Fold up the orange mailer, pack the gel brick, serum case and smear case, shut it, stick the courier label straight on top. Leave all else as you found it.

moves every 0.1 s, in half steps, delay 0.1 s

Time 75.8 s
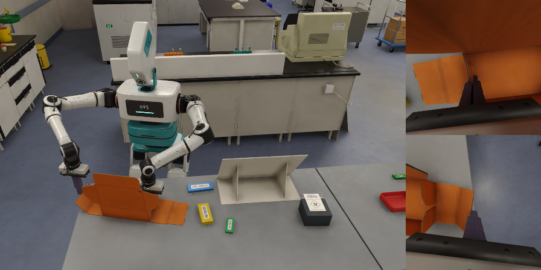C534 R346781529499600500401499517000e309689589 L436795514500600499401500515003e500702544

R558508489
R544510492499506498500
R493506503500538496500
R438498513501574491525
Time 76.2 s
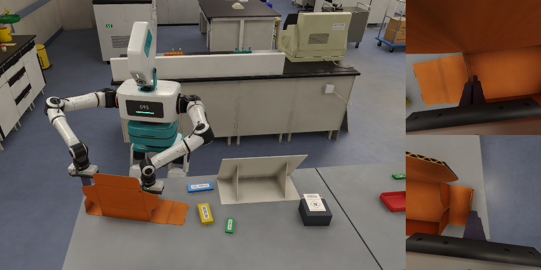C534 R357782528500600500402500521000e314688583 L436795514500600499401500515003e500702544

R411502520500594485500e439504567
R412516522503598481540e442512570
R436536518509600479538e456526555
R465552515512600478540
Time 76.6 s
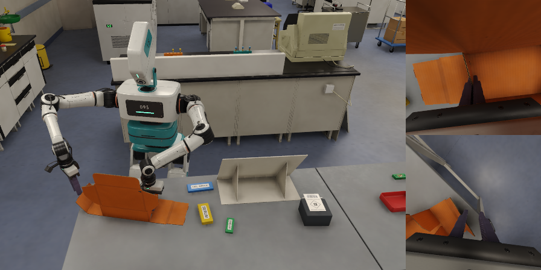C534 R339784533511599498440508580045e303690596 L436795514500600499401500515003e500702544

R496552510514596477538
R516542506516584480500
R515524500511552489500
R506510500
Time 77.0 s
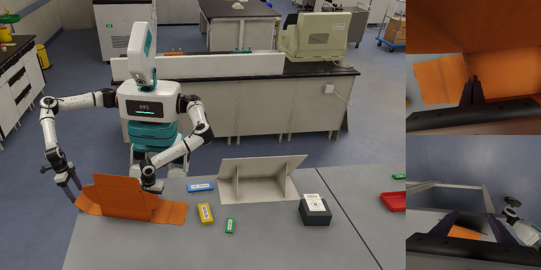C534 R338793535525597496503503600089e298696601 L436795514500600499401500515003e500702544

hold
hold
hold
hold
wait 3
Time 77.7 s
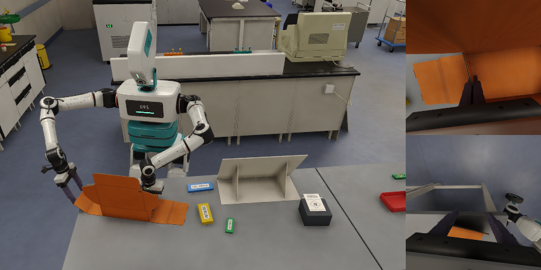C534 R339794535525597496506503600089e298697602 L436795514500600499401500515003e500702544

hold
R540506488502512495500
R578510478504520490500
R587508481504514488500
R578502485501504487500
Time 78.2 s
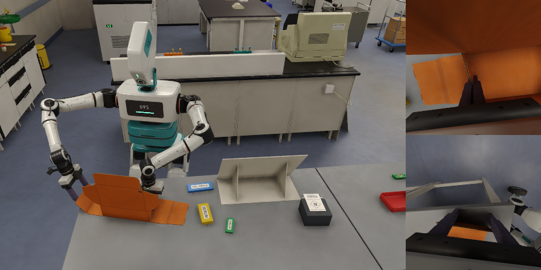C534 R349795532529595495515500599089e300698598 L436795514500600499401500515003e500702544

R554490490498500486500
R534474492497500482500
R532460493496500476500
R538454493495500472500e488504518
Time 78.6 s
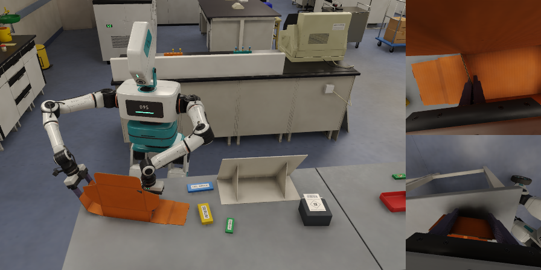C534 R359791531540591494516500599089e301699596 L436795514500600499401501515003e500702544

R544454490495500472500
R546458490496500476500
R530474494496500486500
R509490496498500494500
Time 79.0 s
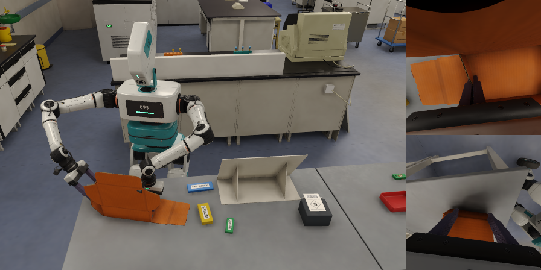C534 R367782529555583492516499599089e300700599 L436796514500600499401500515003e500702544

hold
R499502498
hold
hold
hold
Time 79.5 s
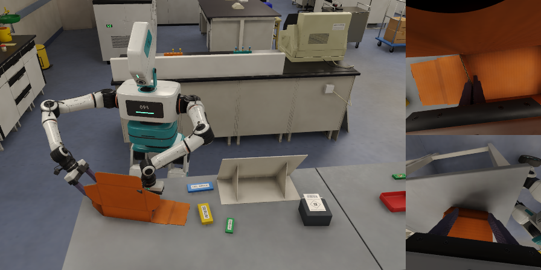C534 R367781529556582491516500599089e299701599 L436796514500600499401501515003e500702544

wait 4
R536474492508512494500
R569450484518526490500
R579454482524538494500
R569478484525542503500e535454459
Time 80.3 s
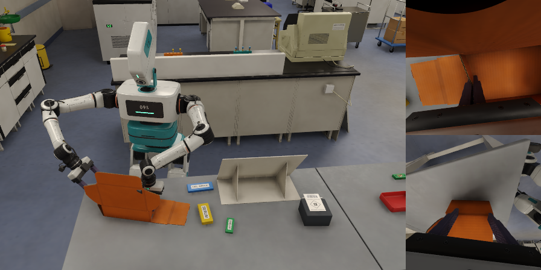C534 R377774527558581490529491595089e301698597 L436796514500600499401500515003e500702544

R551500487516530508500
R533514491508514514500
R518524492500508520500
R518530492494506526500
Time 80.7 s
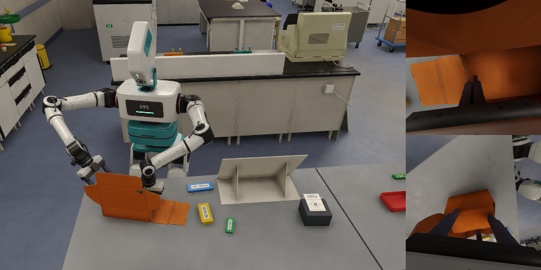C534 R386773525549586488548485587088e308690589 L436796514500600499401501515003e500702544

R515538489486506538500e557458461
R513542484479506548500e571464453
R504544479472506557500e593470444
R497542473466502564500e601502436
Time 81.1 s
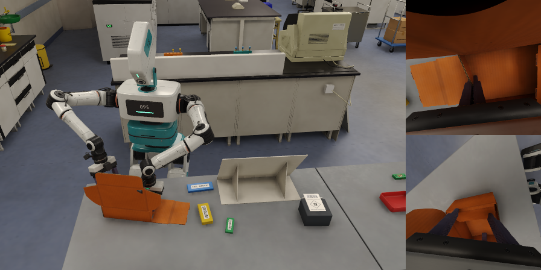C534 R388778523517594471554516583088e321678582 L436796514500600498401501514003e500702544

R492530471468500559500e593528442
R488518472475500549500e586524456
R479504481485494532500e539516479
R472492496496488517500e484510502
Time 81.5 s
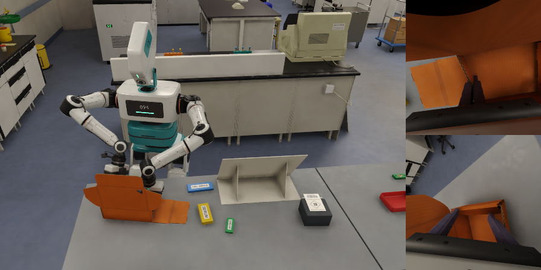C534 R386782517478584450540554574089e342679569 L436796514500600498401500514003e500702544

R469486504500490506500e462498514
R474486504501494502500
R477488501
R478496500502498504500
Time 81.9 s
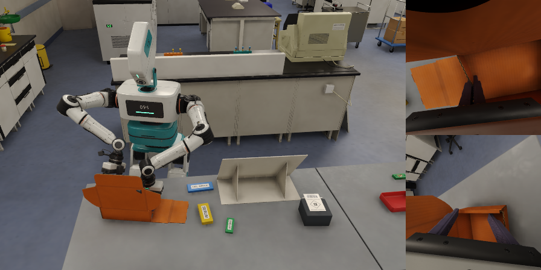C534 R382778518479583448534556576089e338679571 L435796515500600499401500515003e499702544

R486516502504498505500
R489532500506500504500
R489542500505500507500
R491538499503500512500e519530483
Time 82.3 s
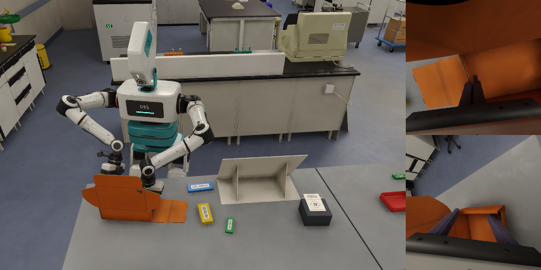C534 R381781518480584450534554577088e337680571 L436796515500600499401500515003e500702544

R494532500502500514500e516538482
R494538502505498511500e514538486
R494538502506496508500e509530490
Re508520492
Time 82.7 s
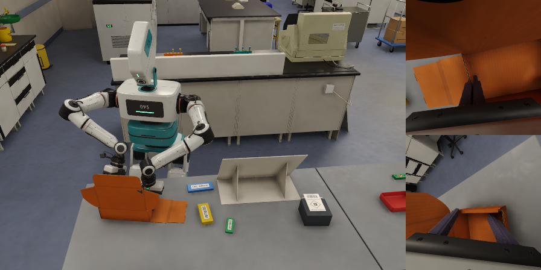C534 R381783518473582449532557576089e339685569 L436796515500600499401500515003e500702544

hold
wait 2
L502526504
L502532504
R494532502 L502536504
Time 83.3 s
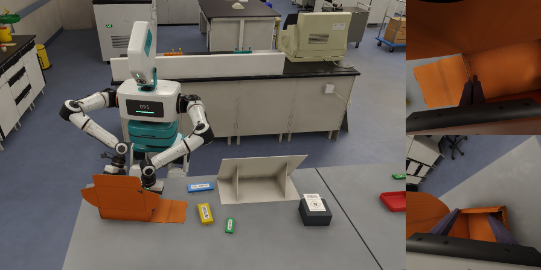C534 R381783518472582449531558576089e340686568 L436796515500600499401500515003e500702544

R494524502 L503538503
R494512502 L503540503
R496500502507494501500
R503490497507488495500
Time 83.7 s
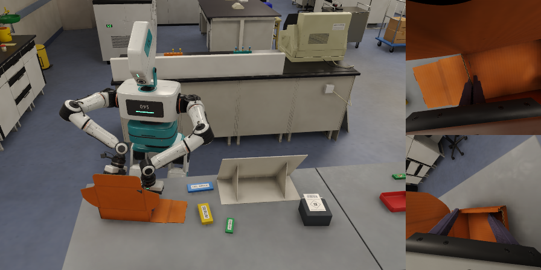C534 R381783517473582449531557576089e340685568 L435796515500600499401500514003e500702544

R511484491505482487500
R511488489
R503498492503494497500
hold
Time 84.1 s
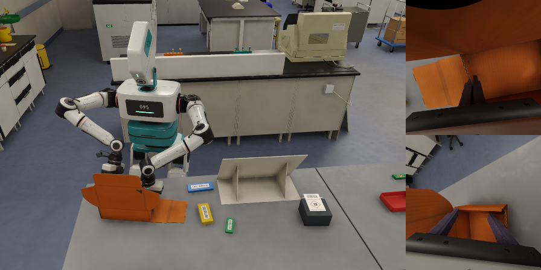C534 R383780517482585450529553580089e335683571 L435796515500600498401500515003e500702544

hold
hold
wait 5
R486504488496502502500
R473504483493502503500
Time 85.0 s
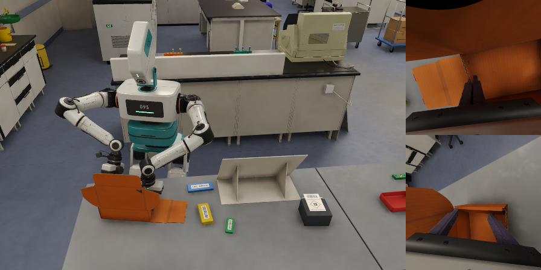C534 R383779517483585450528553580089e334683571 L435796515500600497401500515003e500702544

R471500488
R474494496499498503500
R472492496
R475496497
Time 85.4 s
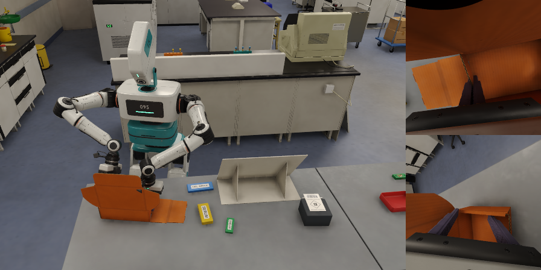C534 R380779515484583447528556578089e331683573 L435796515499600498401499515003e500702544

R481514497502500506500
R482530499505500507500
R484538498505500511500
R486544497504500516500
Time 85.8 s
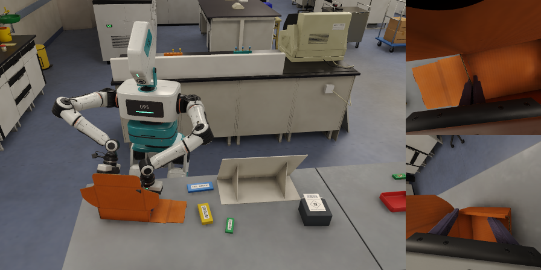C534 R379780515485583447529555578088e330684573 L434796515500600497401500515003e499702544

R486542497504500516500e534512482
R487536499504500514500e531508485
R487536499505498511500e515516489
Re508516492
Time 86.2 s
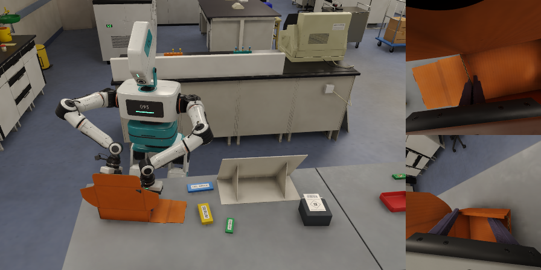C534 R379783515479582447527557578089e335685570 L434796515500600498401500515003e499703544

hold
hold
hold
R505508502511498495500 L507520501502502499531
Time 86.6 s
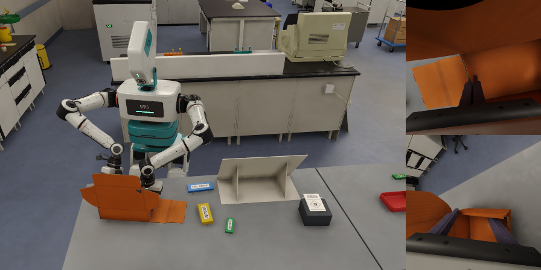C534 R379783515478581446526558577090e336686570 L434796515500600498401500515003e499703544

R523480508519498488466 L502504499500500500500
R529442527536482483500 L501502497
R519414540548462484460 L500494500
R509434531543438495460 L499456513
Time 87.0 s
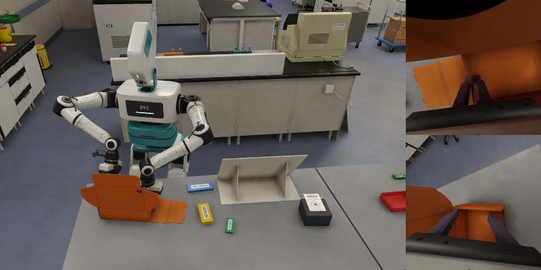C534 R383775518489591460524541588089e331681573 L435796514500600497401500514031e499702544

R501472513533418506460 L502414521
R494496500522406512472 L512396523
R489506494517404515489 L524402520500500500488
R486510493515402515500 L556440505500498500500
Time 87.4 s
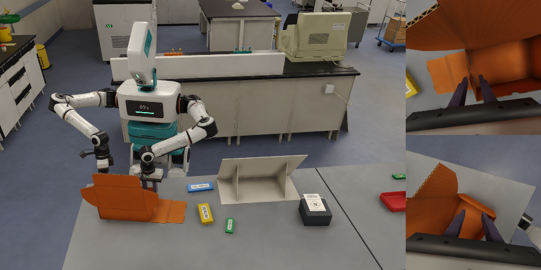C534 R382769521502598480465519592049e324680578 L436778519499600497401500515034e504694546

R488512492515402515487 L593486485497496499477e576486531
R488518492514402514500 L610512473496494500500
R489526494514404514500e522524480 L611518471496494500470
R491552495512420508500e523534477 L610524472497496499500
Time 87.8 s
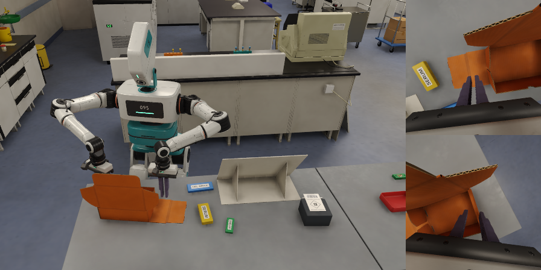C534 R379772519501600493411504545034e325686575 L456774515499600494401500511000e519690552

R497582499510440504500e519550479 L607532475498496501500
R498584501507466501500e516548482 L588558483504496498500
R500566500502488499474e511534489 L567582489510498498500
R499538498 L547580493510500498500
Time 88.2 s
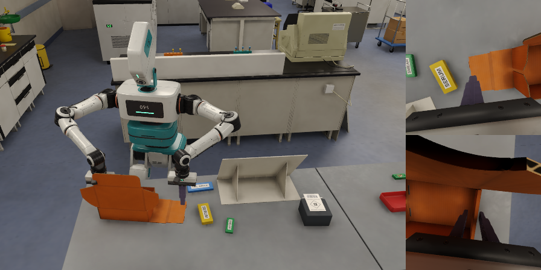C534 R379787519500600501400500509034e330695571 L477784511499600495400500509000e533695560

R500514500498500501500 L531562496506500500500
L515534500504500498500
hold
L500500500
